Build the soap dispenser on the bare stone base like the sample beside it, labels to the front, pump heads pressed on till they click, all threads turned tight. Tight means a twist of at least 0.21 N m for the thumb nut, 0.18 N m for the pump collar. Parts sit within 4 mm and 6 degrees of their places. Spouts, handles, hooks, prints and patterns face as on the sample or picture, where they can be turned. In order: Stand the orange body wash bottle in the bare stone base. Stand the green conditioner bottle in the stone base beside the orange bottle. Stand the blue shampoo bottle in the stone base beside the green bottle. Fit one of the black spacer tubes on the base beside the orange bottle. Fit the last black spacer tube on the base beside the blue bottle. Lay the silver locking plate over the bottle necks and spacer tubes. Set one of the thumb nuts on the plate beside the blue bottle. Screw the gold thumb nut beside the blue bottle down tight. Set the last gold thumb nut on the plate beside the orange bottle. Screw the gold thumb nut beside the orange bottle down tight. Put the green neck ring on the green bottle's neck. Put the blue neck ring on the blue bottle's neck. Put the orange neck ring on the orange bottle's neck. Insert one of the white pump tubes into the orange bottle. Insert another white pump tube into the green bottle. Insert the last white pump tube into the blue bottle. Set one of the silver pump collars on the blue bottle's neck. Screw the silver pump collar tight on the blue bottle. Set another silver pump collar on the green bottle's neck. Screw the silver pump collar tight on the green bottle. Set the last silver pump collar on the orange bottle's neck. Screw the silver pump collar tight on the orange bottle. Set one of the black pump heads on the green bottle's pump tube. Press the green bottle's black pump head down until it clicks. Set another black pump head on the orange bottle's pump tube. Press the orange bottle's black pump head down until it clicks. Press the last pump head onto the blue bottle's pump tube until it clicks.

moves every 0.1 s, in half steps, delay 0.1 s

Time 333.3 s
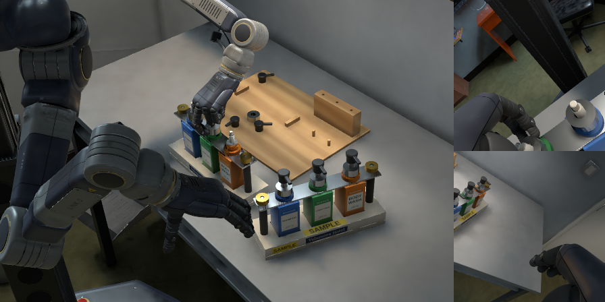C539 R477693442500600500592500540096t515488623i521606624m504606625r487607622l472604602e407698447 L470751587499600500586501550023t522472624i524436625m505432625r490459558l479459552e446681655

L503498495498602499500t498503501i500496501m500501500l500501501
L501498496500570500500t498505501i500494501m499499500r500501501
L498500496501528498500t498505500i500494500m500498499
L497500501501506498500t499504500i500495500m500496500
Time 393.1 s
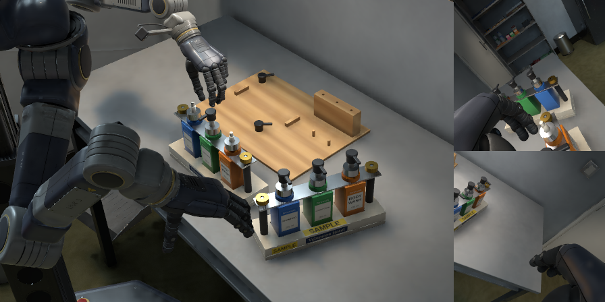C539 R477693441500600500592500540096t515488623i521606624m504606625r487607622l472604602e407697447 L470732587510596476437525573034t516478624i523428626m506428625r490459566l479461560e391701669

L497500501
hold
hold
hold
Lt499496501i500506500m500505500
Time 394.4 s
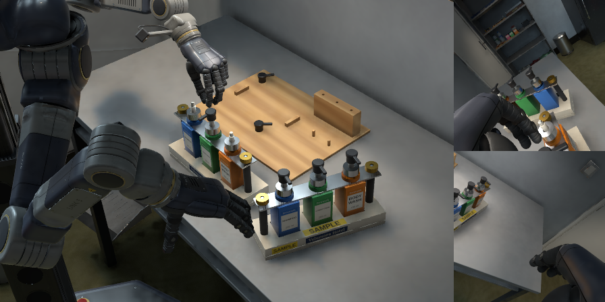C539 R477693441500600500592500540096t515488623i521606624m504606625r487607622l472604602e407697447 L470732587510597476436525573011t515467625i524443626m506440625r490459566l479461560e391701669

Lt500495500i500506500m500505500
Lt500495500m500505500
Lt500494500i500503499m500505500
Lt500497499i500503499m500501499
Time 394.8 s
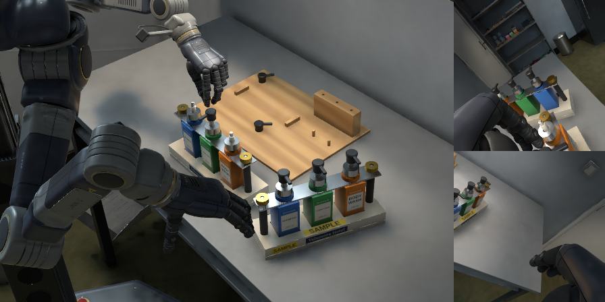C539 R477693441500600500592500540096t515488623i521606624m504606625r487607622l472604602e407697447 L470732587510597476436525573000t515460625i524449626m506447626r490459566l479461560e391701669

Lt501488495i498506497m500505497r500500498l500499498
Lt502479491i497510496m499509495r500500497l501500497
Lt503478490i497511495m499510495r500500497l501500497
L497500501t502488496i498506498m500505498r500500497l501499497
L497510501499502497500t501498499i499502499m501500500r500500497l501500497
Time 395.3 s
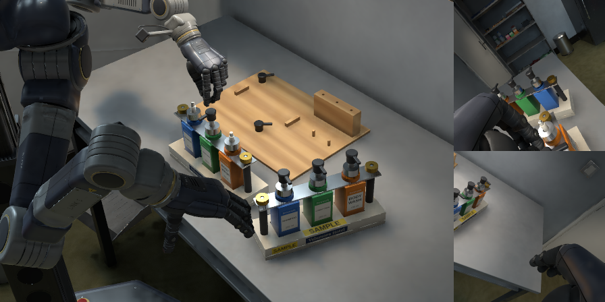C539 R477693441500600500592500540096t515488623i521606624m504606625r487607622l472604602e407697447 L470732587510597476436525573000t515455623i524451625m506450624r490459563l479461557e391701669

L499520502t500500499i499501500m500499501r500500497l500500498
L499520502t500499499r500500497l500500498
L497516501r500499498l500499499
L497516501r500499500l500499500
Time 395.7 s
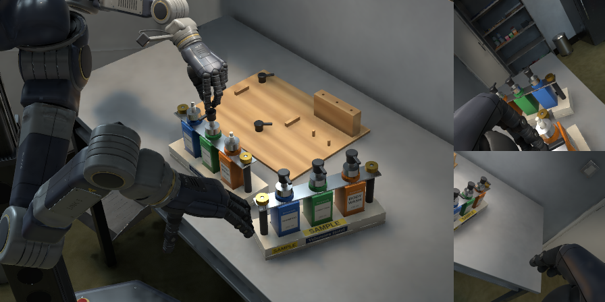C539 R477693441500600500592500540096t515488623i521606624m504606625r487607622l472604602e407697447 L470736587511596475437526574000t515457623i524449626m506448625r490459559l479461554e389701668

L497520501t502485494i498509496m499507496
L499526502t504472485i495516492m499514491
L500530500t506465479i494519489m499517490r499499498l500499499
L500534500i493517490l500499498
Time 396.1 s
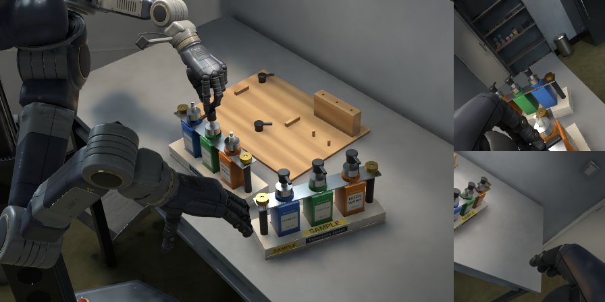C539 R477693442500600500592500540096t515488623i521606624m504606625r487607622l472604602e407697447 L470737587512596475437527573000t515454622i525452625m505451622r490459560l479460554e389701668

L499530502t505470482m499513493r500499497
L497530505t505470481r500499498l500499498
Li494517491
hold
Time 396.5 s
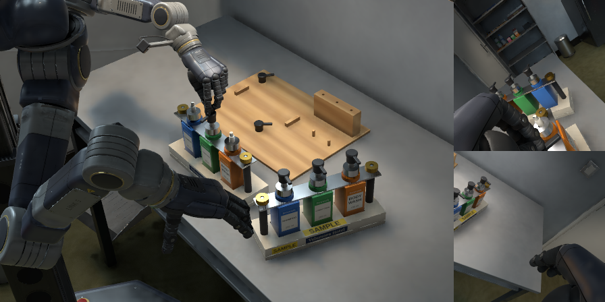C539 R477693441500600500592500540096t515488623i521606624m504606625r487607622l472604602e407697447 L470738587513596474438528573000t516450621i524452624m506453621r490457557l478458552e388702667

Lr500500499
hold
L498524503t504474484i495516492m499510495r500499499l500500499
L498514503t502481489i497512495m499507498r500499498l500499498
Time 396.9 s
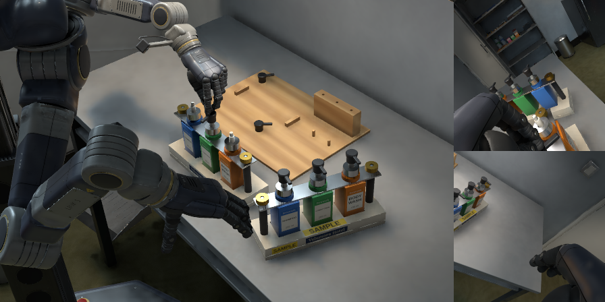C539 R477693441500600500592500540096t515488623i521606624m504606625r487607622l472604602e407698447 L470738587513596474438528573000t516450621i524451625m506453621r490457556l478458551e388702667

L498502503t500489493i498508497m499503500
L498490503t499498497i499503499m500499501r500499498l500499498
L498480503t499512504i499496502m502493504r499499498
L496472499i500496502m501493504r500500501l501501502
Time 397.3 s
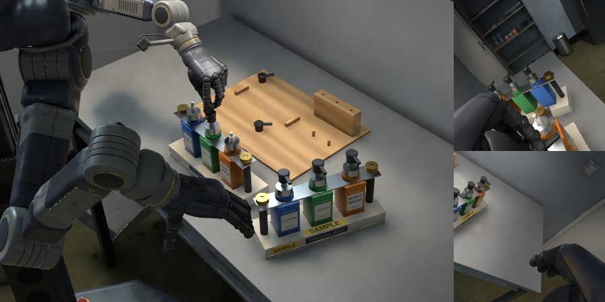C539 R478693441500600500592500540096t515488623i521606624m504606625r487607622l472604602e407697447 L470737587511596476437526574000t515446618i525453624m504455621r490456554l478457548e389701668

L496472499t497513504i501496501m500492504r500501501l500501501
L497474501t497520504i502490502m500485504r500502505l501502504
L499480502t496528504i502481502m499477504r500503509l501503505
L499492502t496531505i502479503m499475505r500502510l501503508
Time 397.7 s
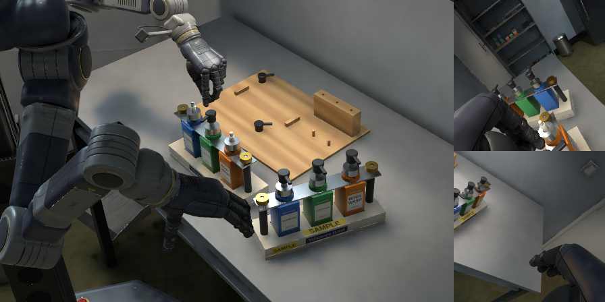C539 R477693441500600500592500540096t515488623i521606624m504606625r487607622l472604602e407697447 L470732587511596476437526574000t516448617i525450626m505454621r490458556l478458550e390701669

Lt498522503i502484500m500484502
Lt500508501i499493499m501495500r500500502l500500504
Lt501502501i498498499r500500501
Lt501500501i498500499m501500500
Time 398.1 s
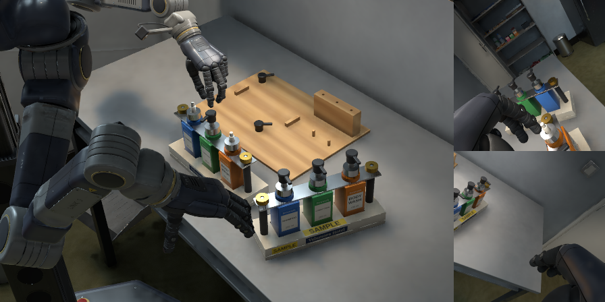C539 R477693441500600500592500540096t515488623i521606624m504606625r487607622l472604602e407697447 L470731587511596476437526574034t513478623i527429627m505430626r490460565l478461558e391700669

L497500501503498502500t501501501i499499499m501498500l501500501
L498504499511496505500i499499499
L501508496518494510500t501500500
L501510496522492510500
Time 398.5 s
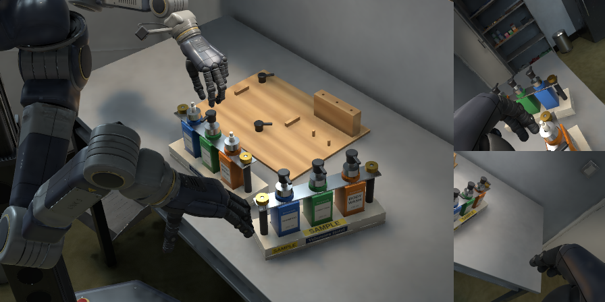C539 R477693441500600500592500540096t515488623i521606624m504606625r487607622l472604602e407697447 L470731587509597479436522574036t513479624i525428626m506428626r490460566l479461559e393700669

L501510496522492510500t501499500i499500499m500500499
L499510497520492509500t501499501
L499508497517492507500
hold
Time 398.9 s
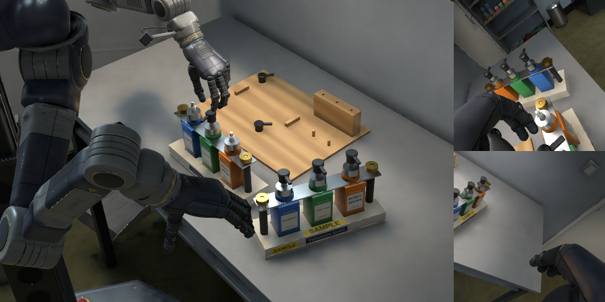C539 R478693441500600500592500540096t515488623i521606624m504606625r487607622l472604602e407697447 L470734587502600496430504572035t514478624i524428625m506428625r490460566l479461560e404700668

L497500501
hold
hold
L497520501502502501500
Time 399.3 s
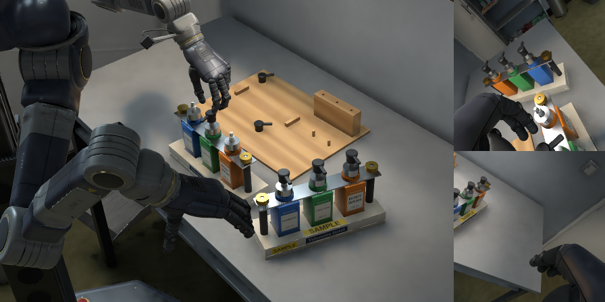C539 R477693441500600500592500540096t515488623i521606624m504606625r487607622l472604602e407697447 L470734586500600499429501570035t515478624i524428625m506428625r490460566l479461560e407701667

L497538501
L496538502
L496528502t500496500i500503500m500503500
L497514501t500495500i500504500m500504500
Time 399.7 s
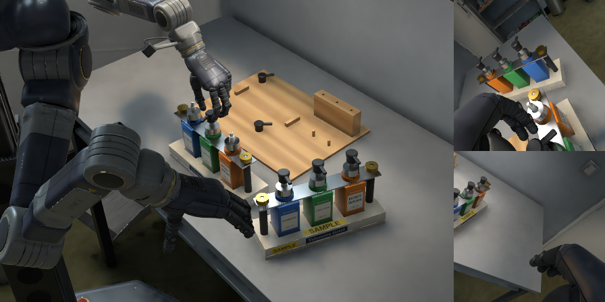C539 R477693441500600500592500540096t515488623i521606624m504606625r487607622l472604602e407697447 L470741586499600500430499571034t515478624i524428625m506428625r490460566l479461560e404703666

L499504502500498500500t500495500i500504500m500504500
Lt500495500i500504500m500504500
Lt500495500i500504500m500504500
Lt500496500i500504500m500504500
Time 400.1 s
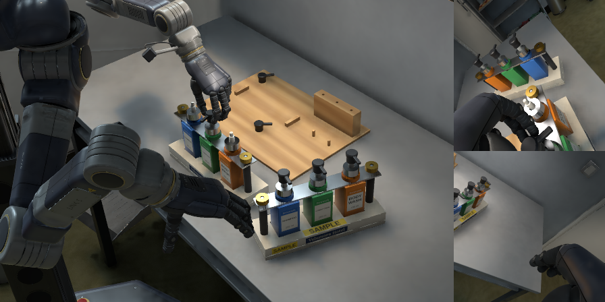C539 R477693441500600500592500540096t515488623i521606624m504606625r487607622l472604602e407697447 L470742586499600500429499570024t515472625i524433625m506433625r490460566l479461560e404703665

Lt500496500i500504500m500504500
Lt500500499i500504500m500504500
Lt500498499i499500500m501500500
L497500501500504500500t501490497i499502499m500503498r500500499l500500499
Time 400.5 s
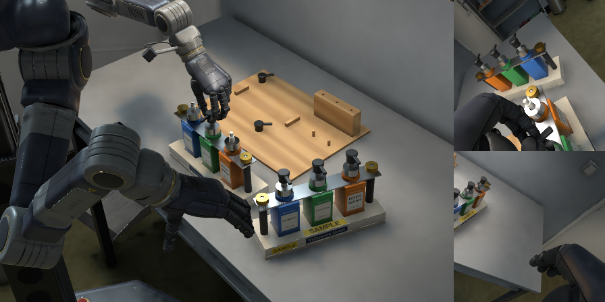C539 R477693441500600500592500540096t515488623i521606624m504606625r487607622l472604602e407697447 L470742586499600500429499570018t515470625i524437625m506436625r490460566l479461560e404703665

L497502501500512500500t502480494i499506498m500507497r500500497l500500497
L499502502498522499500t503472490i499513496m499512495
L499502502498526499500t503473489i498514495m499513494r500500497l501500497
L497500501500528500500r500500497
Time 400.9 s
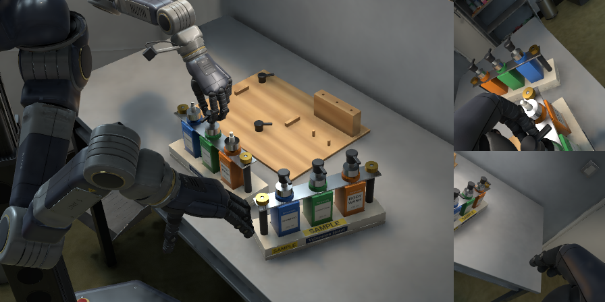C539 R477693441500600500592500540096t515488623i521606624m504606625r487607622l472604602e407697447 L470743587500600500438500578014t516466624i524437625m506437625r490460563l479461557e407699668

L497500501500528500500t501475490l501499498
L497500501500524500500t499483494i499510497m501509497r500500497l500500498
L497500501500514500500t498484494m501508497l500500498
L497500501500506500500t498480493i499511497m500509497r500499497l500500498
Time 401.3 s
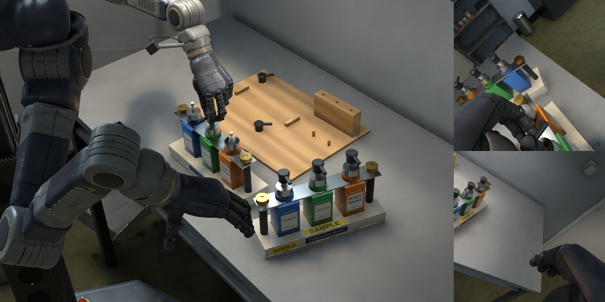C539 R477693441500600500592500540096t515488623i521606624m504606625r487607622l472604602e407697447 L470743587500600500453500588013t518466624i524437625m506438624r490460560l479460554e410696670

Lt498477491i498512496m500510496l500499498
Lt498475489i498513495m500511495
L497500501500502500500r499499498l500499499
L497502501500514500500l500499499e514486505
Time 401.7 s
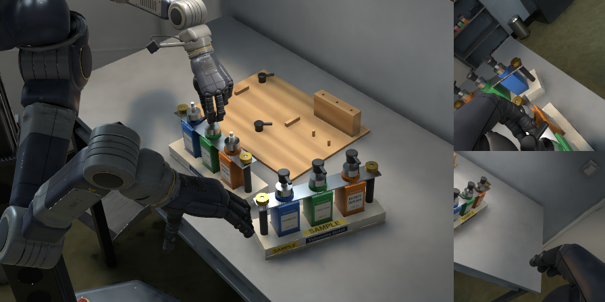C539 R477693441500600500592500540096t515488623i521606624m504606625r487607622l472604602e407697447 L470743587500600500454500589013t518466624i524437625m506438624r490459558l479460552e410696670

L498504499500526500500r500499499
L498502499500520500500
L497502501
Lt497475490r499499499
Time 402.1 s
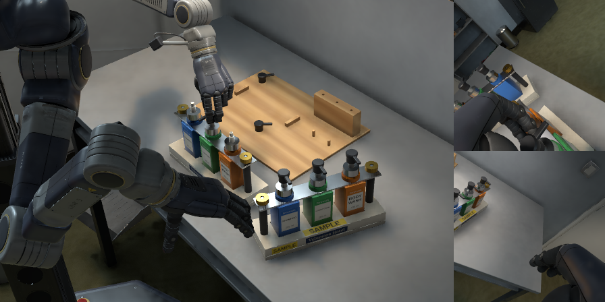C539 R477693441500600500592500540096t515488623i521606624m504606625r487607622l472604602e407697447 L470743587500600501466499594013t517466624i525438625m506438624r490458556l478459551e414693670

hold
hold
L497504501500504500500
L497504501500508500500
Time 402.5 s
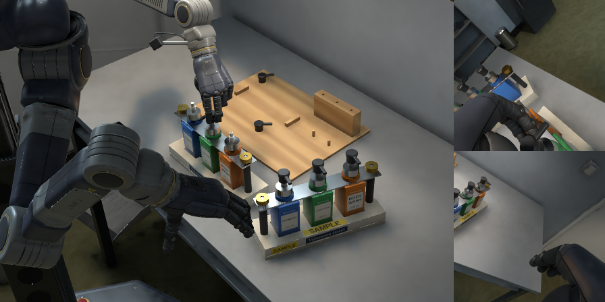C539 R477693441500600500592500540096t515488623i521606624m504606625r487607622l472604602e407697447 L470743587500600501466499594013t517466624i525438625m506438624r489457556l478459551e414693670

hold
hold
Lt498481493i498509497m500509497
Lt499493498i499503499m500503499
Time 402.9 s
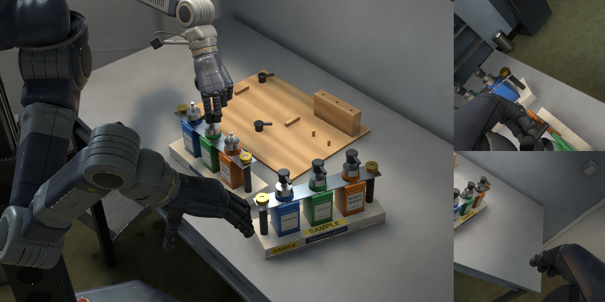C539 R477693441500600500592500540096t515488623i521606624m504606625r487607622l472604602e407697447 L470743587500600500470500595013t516466624i524438624m506438624r489457556l478459551e414693670

Lt500501500i500499500m500499500
Lt500502500i500498500m500498500
Lt500503500i500497500m500497500
L499496502t500503500i500496500m500496500
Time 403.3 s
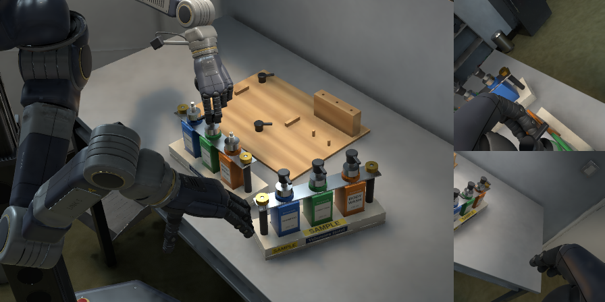C539 R477693441500600500592500540096t515488623i521606624m504606625r487607622l472604602e407697447 L470743587500600501470499595017t516468624i524437625m506436624r489457556l478459551e414693670

L499474504t500508500i500493500m500493500r500500503l500500503
L502452511500492500500t499506501i500496501m500496501r500501503l500501503
L508456537500472500500t499506500i499496501m500497501r500502507l501502506
L516474565500452500500r500501503l500501504
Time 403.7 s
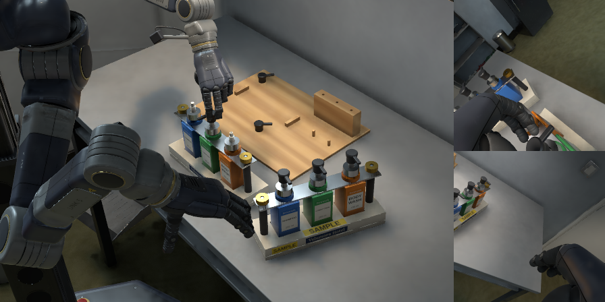C539 R477693441500600500592500540096t515488623i521606624m504606625r487607622l472604602e407697447 L471737588500600501465499594031t516476624i524430625m506430625r490458559l478459554e412690672

L521500578498442499500m500499500r500500502e431504515
L522522581498438499500t500501500r500500502l500500502
L522532581500438500500
L522532581502438501500r500500502
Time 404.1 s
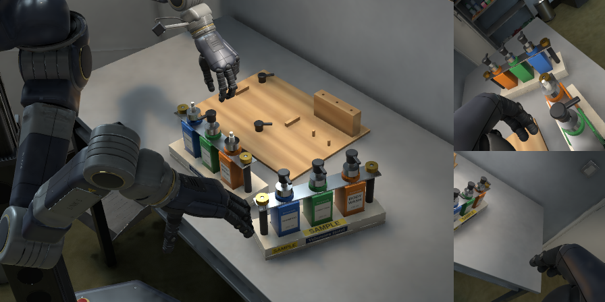C539 R477693441500600500592500540096t515488623i521606624m504606625r487607622l472604602e407698447 L475737603500600500432500573034t515478624i523429625m506429625r490459562l478460557e400692674

L523530582500438500500r500500502l501500501
L522530581501438498500
L522532581503438499500
L522530581502438501500r500501501l500501501
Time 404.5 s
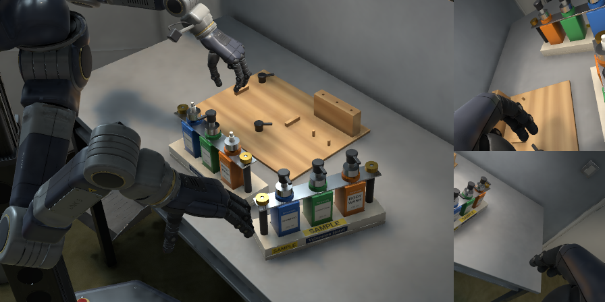C539 R477693441500600500592500540096t515488623i521606624m504606625r487607622l472604602e407697447 L481745623500600500404500528035t515478624i523429625m506429625r490459565l479460559e387702667

L522530581500438500500
L523532582501438498500
L522532581500438500500l501500500e510534465
L523530579500438500500e522528469
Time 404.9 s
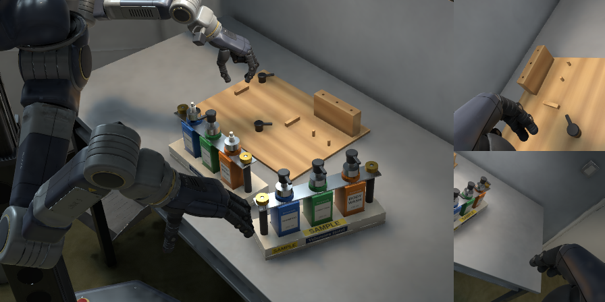C539 R477693441500600500592500540096t515488623i521606624m504606625r487607622l472604602e407697447 L486751639500600499401500487035t515478624i523429625m506429625r490460566l478461560e386709661

L523530579503438499500e531526470
L523530579503438499500e539520476
L522530581500438500500e546512486
L522530581500438500500e553502493
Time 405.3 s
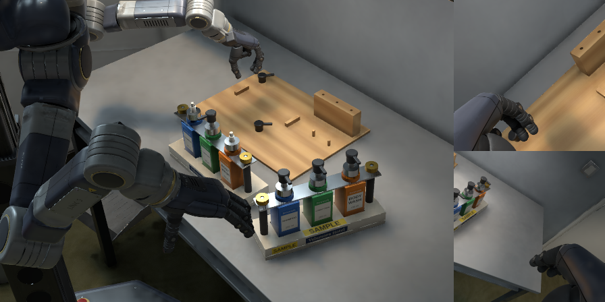C539 R477693441500600500592500540096t515488623i521606624m504606625r487607622l472604602e407698447 L492759659500600499422499438035t515478624i523429625m506429625r490460566l479461560e394714654

L525530580503438499500e562494499
L525530580503438499500e570486505
L523532579500440500500e574480505
L523534572500444500500e577476502
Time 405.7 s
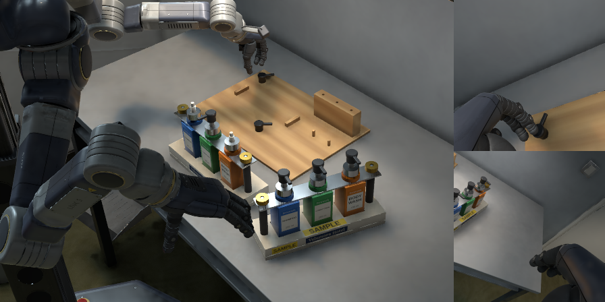C539 R477693441500600500592500540096t515488623i521606624m504606625r487607622l472604602e407698447 L497767677500600499459499409035t515478624i523429625m506429625r490460566l479461560e409712655

L515536549501462498500e558482497
L506536523501482498500e532492493
L500522507501494498500e513498495
L497506501
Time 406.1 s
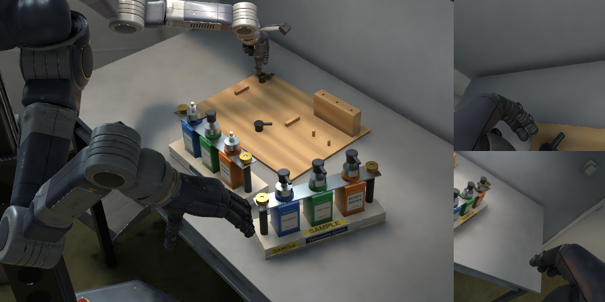C539 R478693442500600500592500540096t515488623i521606624m504606625r487607622l472604602e407697447 L500774686500600499482499402035t515478624i523429625m506429625r490460566l479461560e417709654

hold
L498500499500500500500
hold
L500500500500498500500
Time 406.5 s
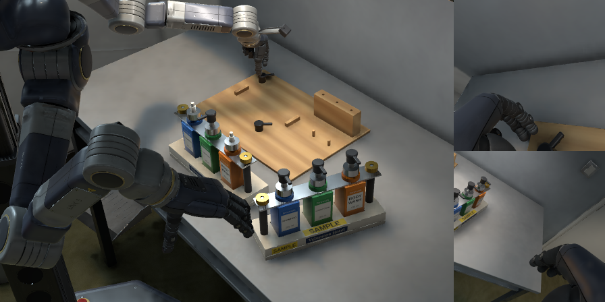C539 R477693441500600500592500540096t515488623i521606624m504606625r487607622l472604602e407698447 L500775686500600500482500402035t515478624i523429625m506429625r490460566l479461560e417709654

L501504498500490500500
L501510496502482501500
L499522497
L500532500500496500500
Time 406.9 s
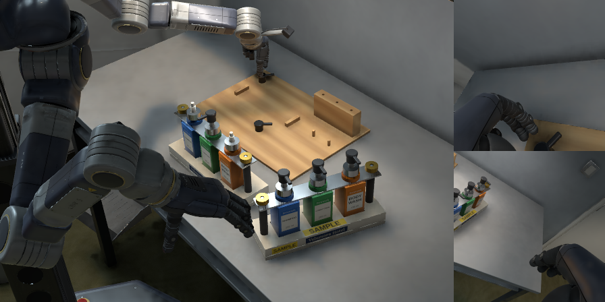C539 R477693441500600500592500540096t515488623i521606624m504606625r487607622l472604602e407698447 L501777686500600500491500400035t515478624i523429625m506429625r490460566l479461560e421709652

L498530499
L497520501t500496500i500504500m500504500
L497510501500498500500t500495500i500505500m500505500
Li500505500m500505500
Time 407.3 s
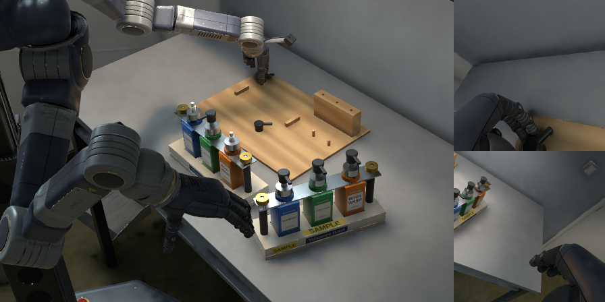C539 R477693441500600500592500540096t515488623i521606624m504606625r487607622l472604602e407698447 L501782686500600500491500400033t515478624i523429626m506429625r490460566l479461560e423709651

Lt500496500i500505500m500505500
Lt500496500i500505500m500505500
L499500502501502498500t500496500i500506500m500505500
Lt500496500i500506500m500505500
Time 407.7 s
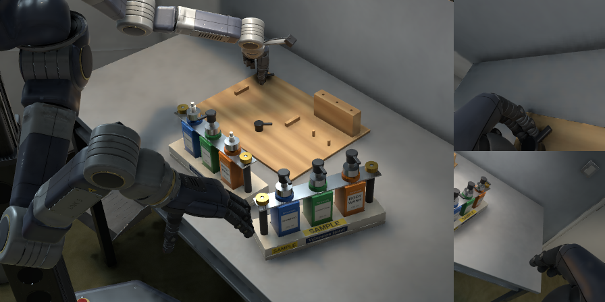C539 R477693441500600500592500540096t515488623i521606624m504606625r487607622l472604602e407698447 L501783686499600500492500400019t515471624i523437626m506437625r490460566l479461560e423709650

Lt500501500i500502500m500505500
Lt500494499i500503499m500502499l500500499
Lt501487496i499505497m500504497r500500497l500500498
Lt502480494i499507497m500506496l501500497
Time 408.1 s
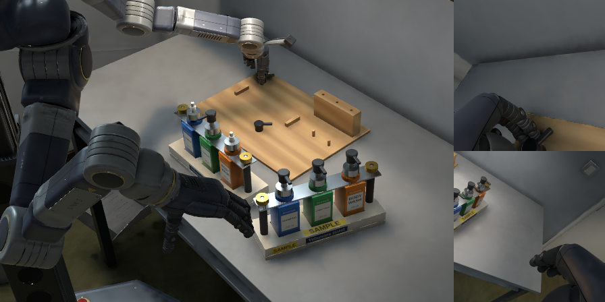C539 R477693441500600500592500540096t515488623i521606624m504606625r487607622l472604602e407698447 L501783686500600501492501400016t515471625i524440626m506440626r490460566l479461559e423709650

L498486496498502499500t502483495r500500497
L495462489498506499500t501484495i498509497m500508497r500500497l501499497
L492452470500520500500
L488454443500538500500r500500497l500500498e445516508
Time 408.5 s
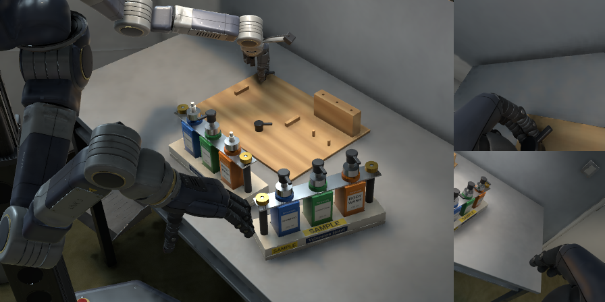C539 R478693441500600500592500540096t515488623i521606624m504606625r487607622l472604602e407698447 L501779684500600500490500401014t515469624i524440625m506439625r490460562l479461556e420710651

L485460424500548500500r500499497l500500498e439520504
L485466416499552502500e442522496
L486468415499554502500r500499497l500499498e447518492
L485468416500554500500e451512493
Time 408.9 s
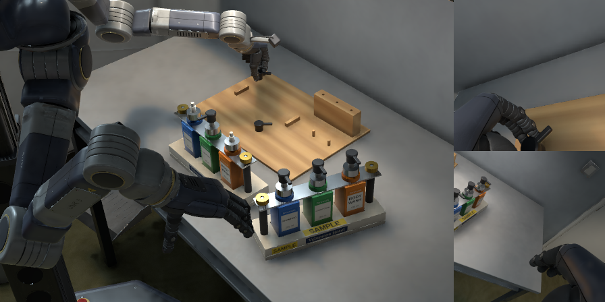C539 R477693441500600500592500540096t515488623i521606624m504606625r487607622l472604602e407698447 L498770669500600500457500410014t515469624i524440625m506439625r490459559l479460554e407714652

L485468416500554500500e456508496
L487468418498554499500r500499499l500499499e464504502
L487468418498554499500e473498508
L485468416499554502500e481492514
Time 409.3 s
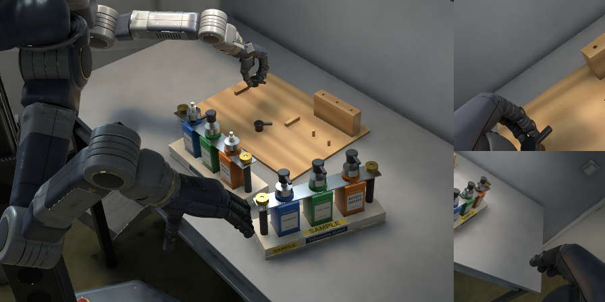C539 R477693441500600500592500540096t515488623i521606624m504606625r487607622l472604602e407698447 L495763650500600501424501435014t515469624i524440625m506439625r490459557l478459552e398716651

L484468418499554502500r500498499l500499499e488486521
L485468419500554500500e495482525
L484468418500554500500e505480528
L485468416497554501500e514476529
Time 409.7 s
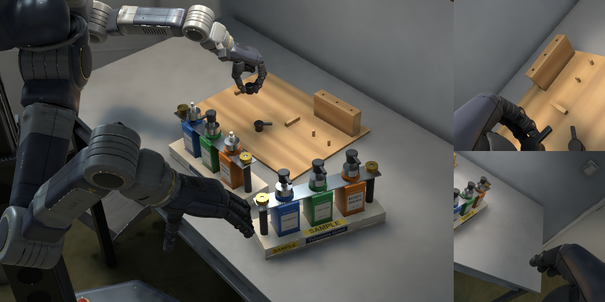C539 R477693441500600500592500540096t515488623i521606624m504606625r487607622l472604602e407697447 L492756632500600501404500471014t515469624i524440625m506439625r490457556l478458551e394714655

L485468416497552501500e524474529
L487468418500552500500
L485468416500554500500
L484468418497554501500
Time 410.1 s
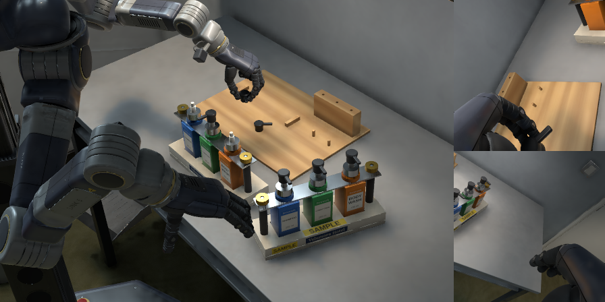C539 R477693441500600500592500540096t515488623i521606624m504606625r487607622l472604602e407698447 L489748611500600501401500517014t515469624i524440625m506439625r490457556l478458551e402707662

L484466418497554501500
L487466418500554500500
L487468418500552500500e569466506
L485468416498552499500e572464499
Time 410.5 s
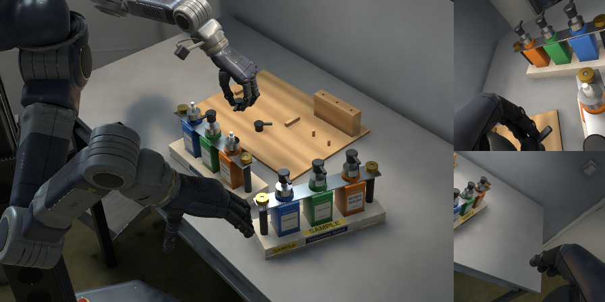C539 R477693441500600500592500540096t515488623i521606624m504606625r487607622l472604602e407697447 L486741592500600501417499556014t515469624i524440625m506439625r490457556l478458551e415700665

L484468418497554501500
L485470419499554502500
L488484433498542499500
L491512460498526499500
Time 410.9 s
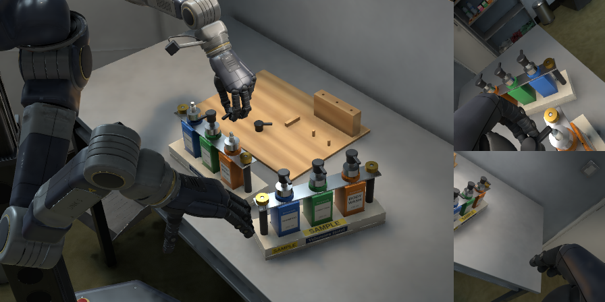C539 R477693441500600500592500540096t515488623i521606624m504606625r487607622l472604602e407697447 L483735574500600501445499584014t515469624i524440625m506439625r490457556l478458551e430694661

L494522484498512499500
L495512497
hold
hold
